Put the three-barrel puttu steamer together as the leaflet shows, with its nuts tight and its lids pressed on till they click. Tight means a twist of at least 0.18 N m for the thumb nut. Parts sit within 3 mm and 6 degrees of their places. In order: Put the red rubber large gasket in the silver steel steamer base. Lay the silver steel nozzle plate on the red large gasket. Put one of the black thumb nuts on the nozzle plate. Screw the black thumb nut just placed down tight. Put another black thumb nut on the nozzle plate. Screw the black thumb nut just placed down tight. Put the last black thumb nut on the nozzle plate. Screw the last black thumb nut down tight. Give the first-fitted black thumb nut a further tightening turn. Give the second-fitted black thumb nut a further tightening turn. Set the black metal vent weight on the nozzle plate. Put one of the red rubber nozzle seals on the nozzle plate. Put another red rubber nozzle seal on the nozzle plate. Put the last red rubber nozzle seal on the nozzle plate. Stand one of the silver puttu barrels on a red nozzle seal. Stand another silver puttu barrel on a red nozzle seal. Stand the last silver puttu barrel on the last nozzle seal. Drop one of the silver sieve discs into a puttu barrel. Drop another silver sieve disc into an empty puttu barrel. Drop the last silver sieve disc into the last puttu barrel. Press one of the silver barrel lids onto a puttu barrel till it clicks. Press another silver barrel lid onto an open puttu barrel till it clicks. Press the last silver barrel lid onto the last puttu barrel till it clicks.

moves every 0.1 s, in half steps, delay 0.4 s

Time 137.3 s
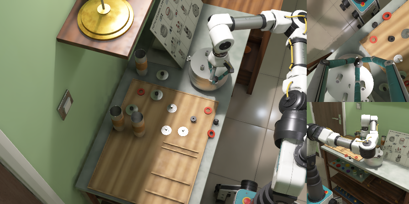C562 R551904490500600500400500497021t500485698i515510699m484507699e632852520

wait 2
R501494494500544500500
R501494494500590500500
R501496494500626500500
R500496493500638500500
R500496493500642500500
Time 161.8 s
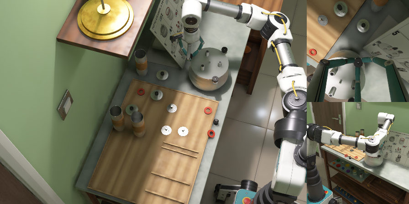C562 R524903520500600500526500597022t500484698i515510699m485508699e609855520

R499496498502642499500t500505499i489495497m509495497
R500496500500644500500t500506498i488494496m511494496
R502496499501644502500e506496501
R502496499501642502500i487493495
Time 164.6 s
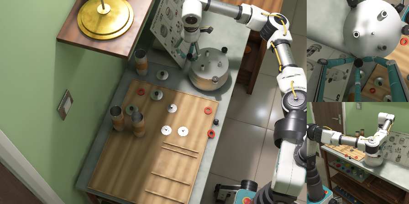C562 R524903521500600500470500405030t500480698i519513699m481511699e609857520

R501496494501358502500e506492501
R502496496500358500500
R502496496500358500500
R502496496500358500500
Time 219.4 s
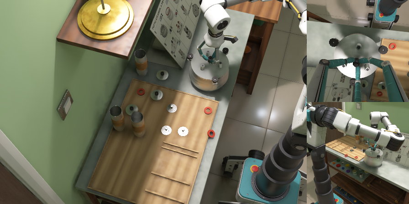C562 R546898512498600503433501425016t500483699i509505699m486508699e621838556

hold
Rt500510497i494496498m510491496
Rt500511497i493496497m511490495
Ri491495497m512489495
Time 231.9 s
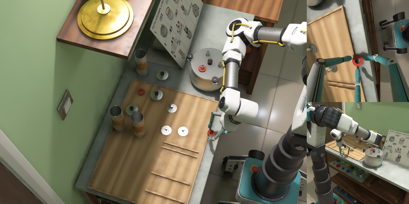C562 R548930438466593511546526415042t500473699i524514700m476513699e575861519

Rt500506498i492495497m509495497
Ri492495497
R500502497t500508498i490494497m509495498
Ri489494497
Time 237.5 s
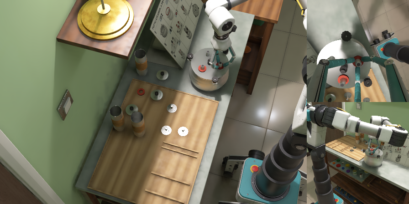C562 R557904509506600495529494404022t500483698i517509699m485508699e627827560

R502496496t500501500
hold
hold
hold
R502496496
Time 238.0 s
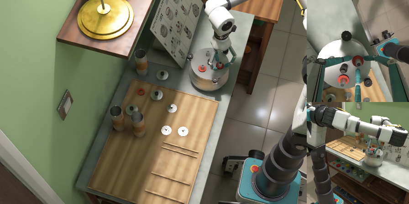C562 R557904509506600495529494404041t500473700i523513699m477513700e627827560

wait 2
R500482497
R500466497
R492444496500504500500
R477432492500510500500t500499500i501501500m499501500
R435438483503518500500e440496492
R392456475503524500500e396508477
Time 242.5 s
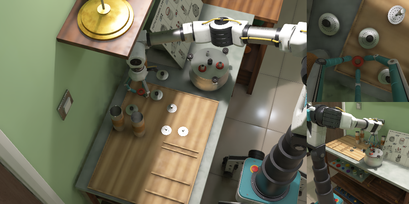C562 R467931492500600500460500409042t500473700i524514700m476514700e555841504

Rt500508498i490494497m510494497
Rt500507499i490495498m510494498
Rt500508498i488494497m512494497
R503502498t500509498i487493496m513493496
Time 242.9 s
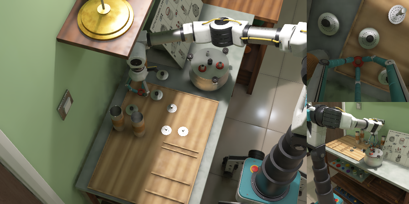C562 R467932492500600500460500409026t500481699i517510699m483510699e555841504

Rt500510497i485492495m515492495
R503496498t500512496i484491494m516491494
R503486498
R507468500500498500500
R515444504500494500500t500508498i488494496m511493496
R538422514500488500500
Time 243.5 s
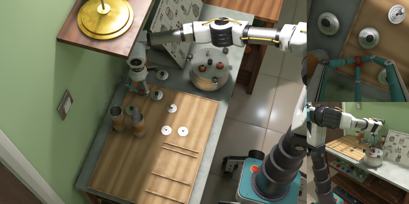C562 R467931492500600500459500409022t500484698i516509699m484509699e555841504

R570406528500482500500
R604402543500478500500i488493496m513493496
R631406552499476498500t500510497i486492495m514492495
R644416557499474498500t500512496i484491494m516491494
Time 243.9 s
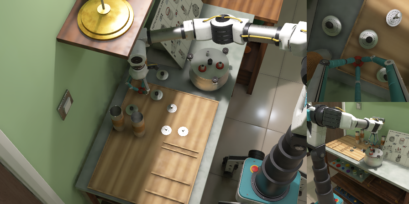C562 R469926493500600500461500408022t500484698i516509699m484509699e556840507

R651424560500474497500i483491494m517490494
R653428559500474497500
R653430559499474496500
R654434560499472496500
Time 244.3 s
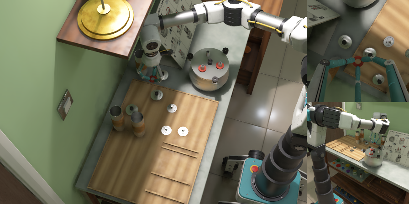C562 R485911500499600500473500404022t500484699i516509699m484509699e568836527

R654436560498472497500
R652448561499474498500
R648462559499476498500
R627486550500478497500
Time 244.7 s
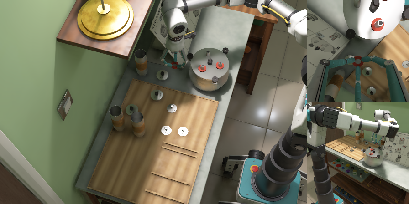C562 R510899510499600500487500401022t500484698i516509699m484509699e588832546

R592510534500482497500
R553522518500488497500t500510497i486492495m514492495
R525524507t500508498i488494496m511493496
R508516501500496497500
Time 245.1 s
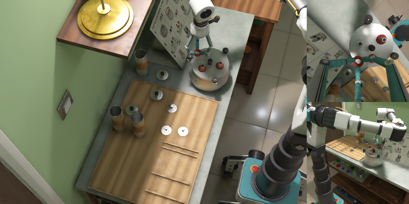C562 R535892520499600500502500400022t500484698i516509699m484509699e613826557

hold
hold
hold
hold
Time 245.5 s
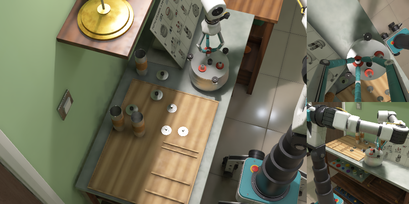C562 R544895524500600500509500400022t500484699i516509699m484509699e625824560

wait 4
R502506499497500502500
R502514499496500505500
R503524500
R502526499
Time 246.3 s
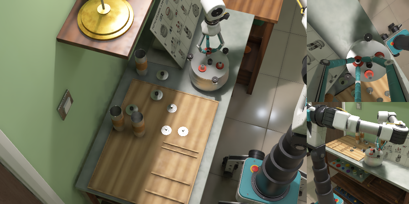C562 R544896524500600500510500400022t500484699i516509699m484509699e625824560

R500528497
R500526497
R500520497
R502514496
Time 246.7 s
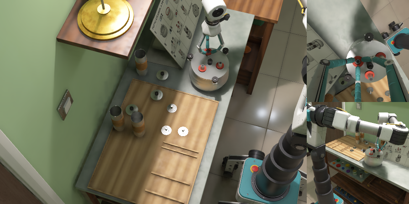C562 R544899524498600499510499400022t500484699i516509699m484509699e627824560

hold
hold
hold
hold
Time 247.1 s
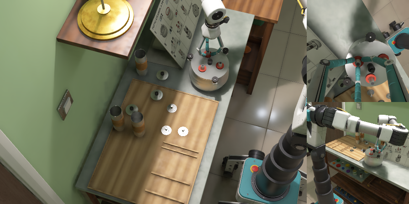C562 R544903524498600499510499400022t500484699i516509699m484509699e627826560

hold
Rt500506498i490495497m510494496
R500496497t500500499i497499498m503498498
Rt500493501i504503500m496503500
Rt500490501i507505501m493504501
Rm492505501
Rm496502500
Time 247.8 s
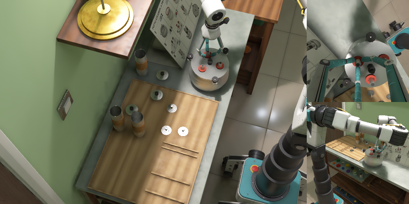C562 R544904524498600499510499401022t500484699i516509699m484509699e627826560

hold
hold
R503484498
R500466497
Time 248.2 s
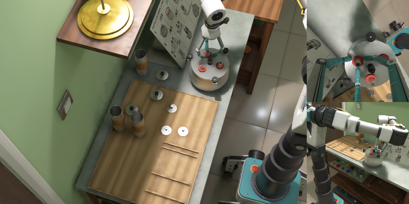C562 R544903524498600499510499401039t500474699i523513700m477513700e627826560

R495444496500502500500
R481428491500504500500
R445424479502506499500e440488492
R405430466502510499500t500497500i502501500m497502500e397500479
R369448455502510499500t500492500i507504500m492504500e364508464
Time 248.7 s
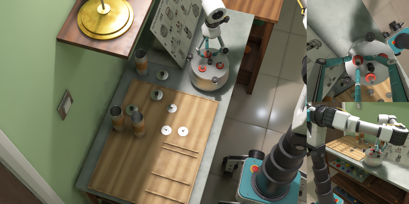C562 R544901524498600499510499400040t500473700i523513700m477513699e627826560

R352466448502512499500t500487500i512507500m488507500e350514449
R345482445502512499500e353510439
R345490445502512499500
R345496445501512502500
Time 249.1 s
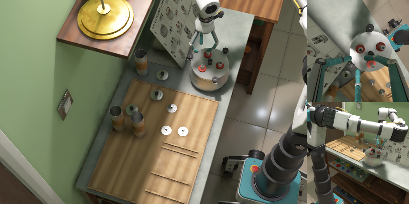C562 R534889521498600499506499400043t500472700i524514700m476514699e618824559

R345498445501512502500
R342498448501512502500
R342498455501512502500
R351498473502512503500
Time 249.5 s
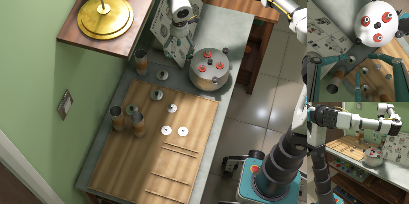C562 R508886513500600499499499400067t500460700i535520700m465520699e592826549

R362498495502512503500
R402500533502510503500
R453504575502510503500
R495514591502508503500
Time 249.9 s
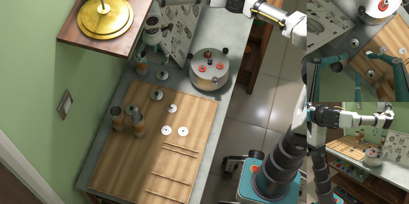C562 R482886505501600498492498400068t500460700i535520700m465520699e569824532

R515520581502508503500
R514524549
R508520521
R502512503
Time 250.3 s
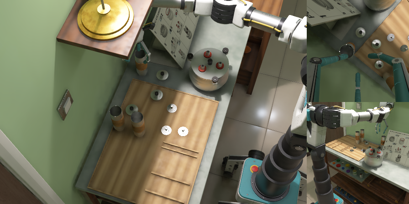C562 R466887511501600499486499401068t500460700i535520700m465520699e555818516

hold
hold
hold
hold
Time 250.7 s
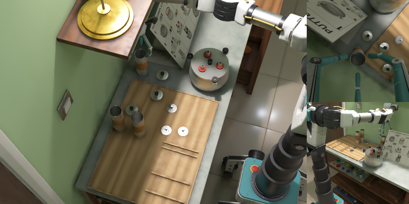C562 R468891520500600499484499401068t500460700i535520700m465520699e558820519

hold
R505496496
R506496498
hold
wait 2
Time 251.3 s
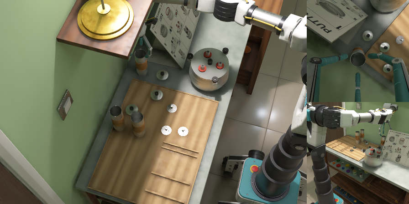C562 R468892520500600500484500401068t500460700i535520700m465520699e558820519

R502500496
R503512498500502500500
R505526496
R503538498
R503540498500502500500
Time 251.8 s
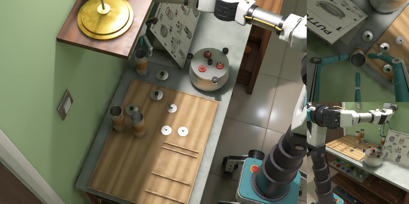C562 R468891520500600500484500401068t500460700i535520700m465520699e558820520

R503532498
R503520498t500503500i497498500m502499500
R502510496t500508500i493496500m507496500
R502504496t500512500i489494500m510494500
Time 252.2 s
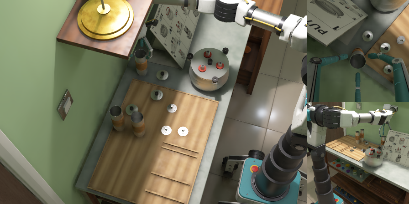C562 R468896520500600500483500402068t500460700i535520700m465520699e558823519

Rt500511500i490494500m510494500
R503500498t500503499i496497499m504498499
Rt500507498i490494497m509495498
Rt500513496i482490494m516491495
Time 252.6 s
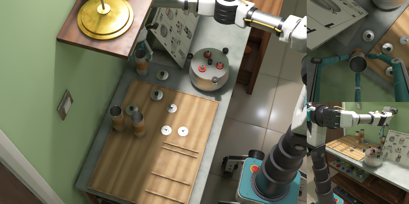C562 R468900520500600500482500402062t500463700i532519700m467519699e558824519

Rt500515496i481489494m518490495
hold
hold
R502482496
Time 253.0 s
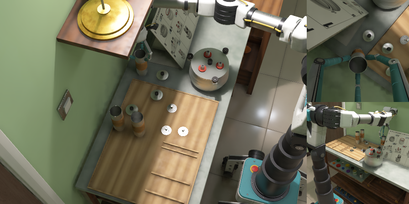C562 R468900520500600500482500402048t500470699i527515700m473515699e558824519

R505462494502494499500t500513497
R512424486501478502500
R527398473501460502500
R557392443500444500500
R587410413500434500500
R616438394499430498500
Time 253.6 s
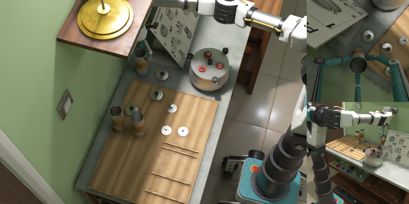C562 R468898520500600500484500401047t500471699i526515699m474515699e558824519

R636456394499428498500
R651458415500426497500
R659448442500426497500
R663432474499426496500e592470577
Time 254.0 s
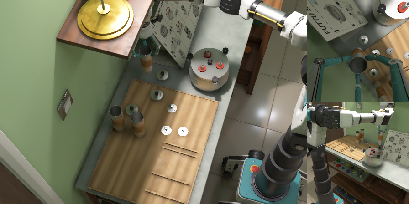C562 R477882511499600500515501401047t500471699i526515699m474515699e564819527

R662422500498426497500e603452578
R659414519498428497500e614438577
R657412531498428497500e621444570
R656412536499426496500
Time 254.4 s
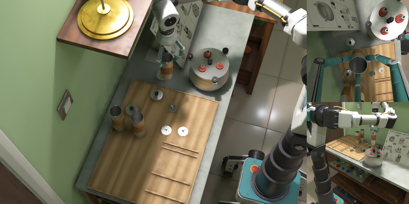C562 R505873497499600501559502419047t500471699i526515699m474515699e580819542

R656422539499426496500
R651454540500428497500
R639490536500434497500
R602526527500446497500
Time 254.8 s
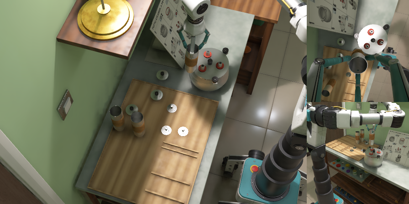C562 R528861501498600500584501445047t500471699i526515699m474515699e594811552

R560544513500460497500
R525540504500474497500
R509528498499486498500
R502512496
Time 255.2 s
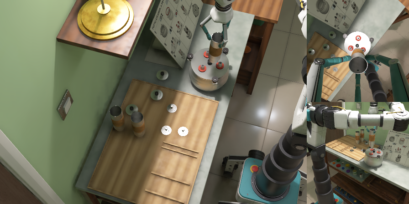C562 R552855507499600500598501483047t500471699i526515699m474515699e616808560

hold
hold
hold
hold
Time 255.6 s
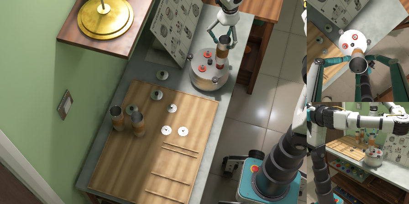C562 R557861509500600500600500498047t500471699i526515699m474515699e624810561

hold
R500506497502500499500
R499514496
R499522496500500497500
R499524496m518489494
R502524496
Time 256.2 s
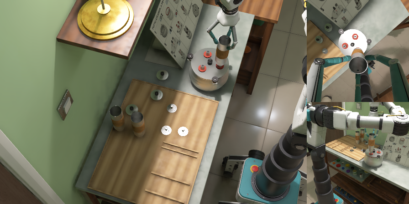C562 R557862509500600500600500498047t500471699i526515699m474515699e625810561

R502524496
R502518496
R502512496
hold
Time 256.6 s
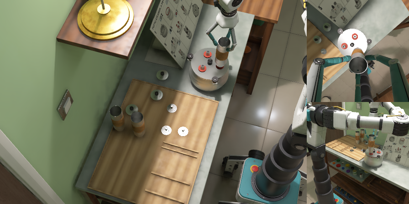C562 R557865509501600500600499498047t500471699i526515699m474515699e624811561

hold
hold
Rt500506499i490495498m509495498
Rt500501500i500500501m500500501
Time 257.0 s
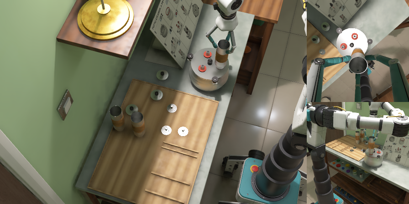C562 R557869509501600500600499498047t500471699i526515699m474515699e625813561

Rt500499500i501500500m499500500
Rt500498500i501501500m499501500
Rt500498500i501501499m499501499
Rt500498500i502501500m498501500
Rt500494500i505503500m495502500
hold
Rm497502500
hold
R500488497t500499501
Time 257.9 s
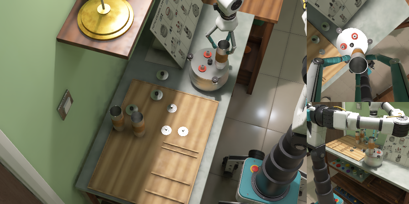C562 R557869508501600500600499498054t500467699i529517699m471517699e625813561

R500474497
R495454494
R486436485500498500500
R461434464500496500500t500498500i502501500m498501501e436480488
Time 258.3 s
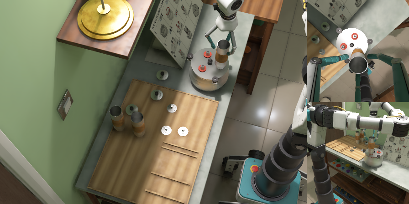C562 R557869508501600500600499498063t500463699i533519699m467519699e625813561

R422450436501494502500
R391476409502492499500m498501500e359486460
R373500395502492499500
R369518393500492500500
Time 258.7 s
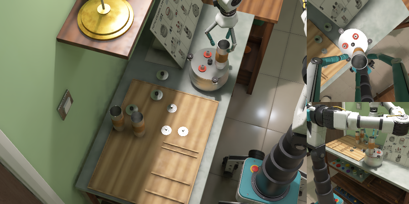C562 R556862508501600500600499498063t500462700i533519699m467519699e623811561

R371528394501492502500e366490427
R373534395500492503500
R371534394501492504500
R370536395500492503500
